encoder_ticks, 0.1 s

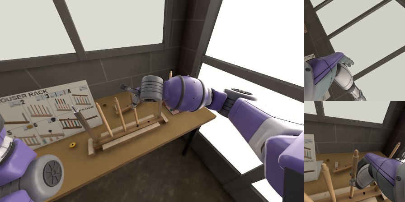R joints 86 48 -64 123 33 -85 104, 542 -126 213, 23 37 -90, 86 -50 1, 8, tips 15 34 124, 24 57 125, 6 57 125, -10 43 58. L joints 80 -2 3 129 4 -89 89, 563 156 589, 75 -65 9, -65 -76 0, 96, tips 15 12 123, 21 -106 124, 4 -106 125, -13 -107 122. Torso joints 426. Base. Head -27 40. Camera 164 -38 557, 68 -34 -65, -45 -89 0
3027,2599,1324,3444,2429,1086,3232,8,15,34,124,24,57,125,6,57,125,-10,43,58,2962,2024,2086,3518,2096,1035,3064,96,15,12,123,21,-106,124,4,-106,125,-13,-107,122,426,0,0,2048,1744,2505

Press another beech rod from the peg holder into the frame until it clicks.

3023,2593,1321,3436,2421,1091,3232,0,16,40,122,23,54,124,6,53,123,-10,43,58,2962,2024,2087,3518,2096,1035,3064,96,15,12,123,21,-106,124,4,-106,125,-13,-107,122,426,0,0,2048,1744,2505
